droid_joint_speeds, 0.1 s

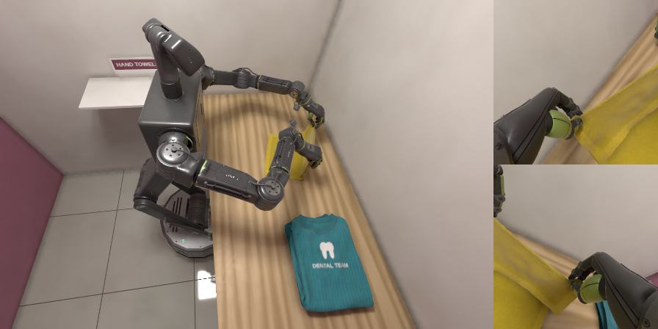R joints 78 18 -90 89 29 -78 87, 598 -22 162, 21 0 -98, 97 -13 21, 0, tips 15 47 121, 24 59 126, 4 59 126, -13 52 122, -28 53 109. L joints 57 37 -50 79 52 -52 14, 659 209 162, 19 -10 -98, -93 31 -21, 0, tips 16 -43 123, 23 -58 126, 5 -57 126, -13 -50 121, -27 -51 110. Torso joints 461. Base. Camera 221 -639 1020, 7 56 -82, 100 -2 7

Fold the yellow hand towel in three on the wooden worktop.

[0.00, -0.14, 0.02, -0.24, 0.02, 0.08, -0.07, 1.00, 0.000, 0.000, 0.000, 0.000, 0.000, 0.000, 0.000, 0.000, 0.000, 0.000, 0.000, 0.000, 0.000, 0.000, 0.000, 0.07, -0.05, 0.01, -0.24, 0.13, 0.05, -0.20, 1.00, 0.000, 0.000, 0.000, 0.000, 0.000, 0.000, 0.000, 0.000, 0.000, 0.000, 0.000, 0.000, 0.000, 0.000, 0.000, 0.000, -0.028, -0.036, 0.01]
